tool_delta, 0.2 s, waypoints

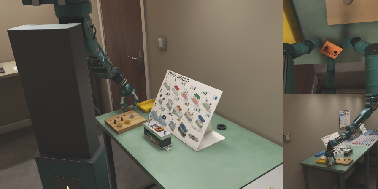R -135 723 1492, 0 100 0, -100 0 3, 50, tips 0 -33 152, 29 16 152, -29 17 153. Base. Camera 746, -3 39 92, 100 7 0

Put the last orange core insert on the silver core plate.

R500500500501499500485t500508500i494497500m508495500 B501500500
